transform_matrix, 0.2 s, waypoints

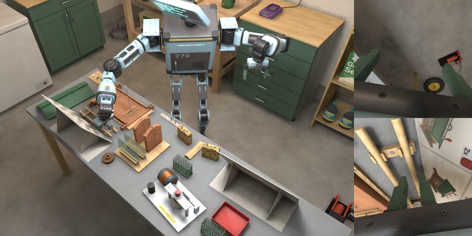R 521 -567 60, -29 -31 -91, 73 -69 0, 20. L 404 366 314, 0 0 -100, -8 100 0, 110. Base. Camera 1820 -82 1440, -70 -1 -72, 1 100 -3
right matrix: 0.621 0.728 -0.290 0.521 0.658 -0.686 -0.310 -0.567 -0.425 0.002 -0.905 0.060; gripper: 0.020
left matrix: -0.997 -0.076 0.003 0.404 -0.076 0.997 -0.002 0.366 -0.003 -0.002 -1.000 0.314; gripper: 0.110
base: 0.000 0.000 0.000

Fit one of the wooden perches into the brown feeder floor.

right matrix: 0.621 0.731 -0.285 0.521 0.661 -0.683 -0.311 -0.567 -0.421 0.005 -0.907 0.056
